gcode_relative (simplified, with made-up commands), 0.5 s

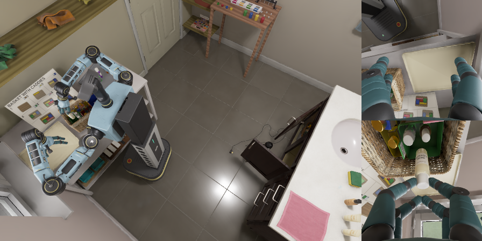R 463 69 998, 25 40 -88, -84 54 0, 15, tips 18 -14 131, 19 17 131, -19 6 128, -19 -6 128. L 346 316 1022, 4 -3 -100, 50 87 0, 112, tips 19 66 131, 19 -66 131, -19 -66 131, -19 66 131. Base. Camera -588 424 2210, 17 -41 -90, -94 -33 -3

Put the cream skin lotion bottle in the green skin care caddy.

T1 G91 G1 X0.3 Y0.2 Z-2.4 A0.0 B-0.5 C0.4 S0.4
T2 G91 G1 X0.1 Y-0.4 Z0.1
